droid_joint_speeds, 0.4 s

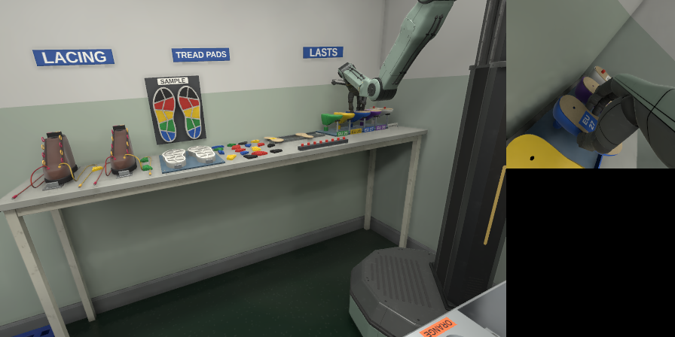R joints 59 33 80 -35 -96 58, 320 -608 938, -2 0 -100, -59 -81 1, 46, tips 20 22 149, 31 87 150, 9 88 150, -13 51 67. Torso joints 671. Base. Camera 292 1084 1111, 38 -87 -31, -92 -38 -7

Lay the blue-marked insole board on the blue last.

[0.00, -0.01, 0.00, 0.00, 0.00, 0.00, 0.58, -0.001, -0.020, 0.002, 0.000, 0.008, 0.001, 0.001, 0.014, 0.003, 0.000, 0.000, 0.000, 0.000, 0.000, 0.000, 0.000]
